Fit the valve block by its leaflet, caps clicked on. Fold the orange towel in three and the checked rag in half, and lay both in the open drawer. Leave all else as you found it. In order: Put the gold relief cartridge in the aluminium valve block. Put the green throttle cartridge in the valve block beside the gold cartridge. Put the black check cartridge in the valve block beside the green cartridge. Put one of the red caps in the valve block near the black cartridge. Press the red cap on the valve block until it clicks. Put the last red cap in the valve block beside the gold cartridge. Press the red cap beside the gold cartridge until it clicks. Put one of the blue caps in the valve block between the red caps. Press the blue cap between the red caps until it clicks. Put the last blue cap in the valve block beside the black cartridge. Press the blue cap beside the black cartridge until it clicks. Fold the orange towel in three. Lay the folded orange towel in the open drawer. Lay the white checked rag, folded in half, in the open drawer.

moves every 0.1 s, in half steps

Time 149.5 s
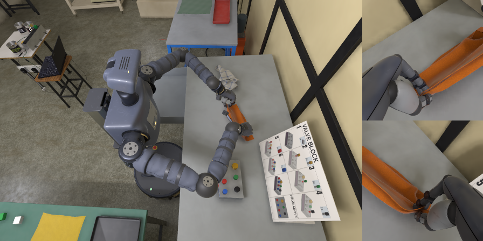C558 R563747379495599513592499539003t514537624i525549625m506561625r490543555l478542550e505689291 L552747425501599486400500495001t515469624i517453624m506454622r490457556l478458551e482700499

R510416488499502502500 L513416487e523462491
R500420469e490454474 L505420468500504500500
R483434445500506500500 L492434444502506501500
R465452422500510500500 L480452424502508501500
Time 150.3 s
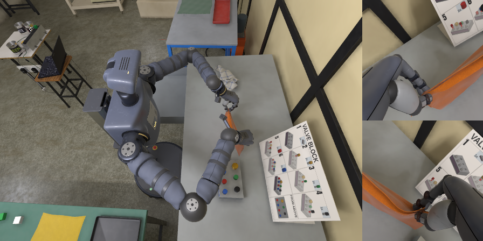C558 R553725352497599513596499529003t514537624i525550626m506561625r490543555l478542550e490678268 L547725400499599487400500505001t516469624i517453624m506454622r490457556l478458551e498692484

R450480407500510503500t503518494m500494498 L467480408500510500500e542488436
R451482405500510503500t503520493i495488495m500494497 L467482408500510500500e540482432
R462488427500506500500t504522491i495487494m499493497 L475488430500508500500
R481496466t503516495i496489496m499496499 L488494467
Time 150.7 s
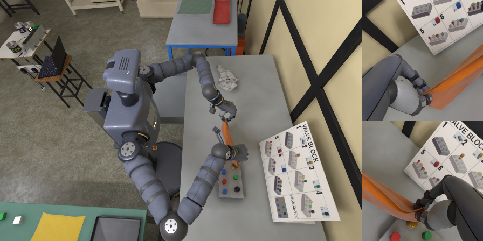C558 R543722333497599514598500522002t513538624i524551626m506559624r490543555l478542550e474678255 L540721381498599487401500512001t516469624i517453624m506454622r490457556l478458551e506690471

Rt503513496i497490496m500497499
R503498505499500502500t503510497i499491496m500499499
Rt503510497i498491497
Rm500498499
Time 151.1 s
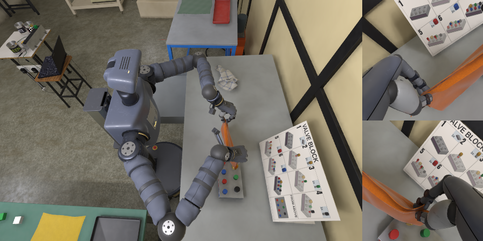C558 R543721333497599514598500522003t513539624i524551626m506561624r490543555l478542550e473677254 L540721381498599486401500513001t516469624i517453624m506454622r490457556l478458551e507690470

hold
L498500499
R500500500 L500500500
hold
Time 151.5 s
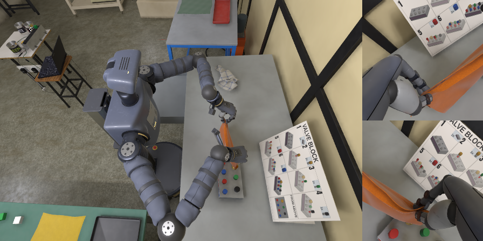C558 R542721333497599514598500522003t513538624i524551626m506561625r490543555l478542550e473677254 L540721381498599486401500513001t516469624i517453624m506454622r490457556l478458551e507690470

R498500499 L498498499
L498498499
hold
hold
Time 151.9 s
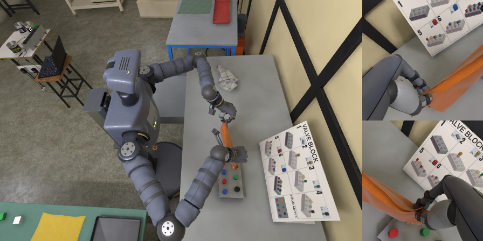C558 R542721332497599514598500522003t513538624i524551626m506561625r490543555l478542550e473678254 L540721380498599487401500513001t516469624i517453624m506454622r490457556l478458551e507690470

R500500500
hold
hold
hold
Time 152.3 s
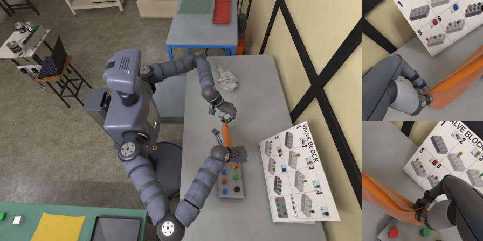C558 R542721332497599514598500522003t513538624i524551626m506561625r490543555l478542550e473678254 L540721380498599486401500513001t516469624i517453624m506454622r490457556l478458551e507690470

hold
hold
hold
B499500504
